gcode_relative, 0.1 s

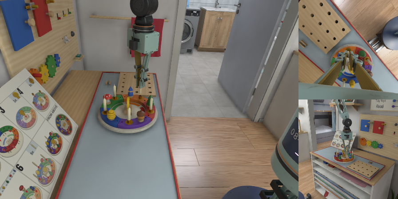R 643 -401 136, 0 -1 -100, -64 77 -1, 10. Base. Camera 669 435 557, -7 -85 -52, -100 5 6

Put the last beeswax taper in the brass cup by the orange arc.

G91 G1 X0.3 Y0.4 Z-1.2 A0.0 B0.0 C0.0 S5.9
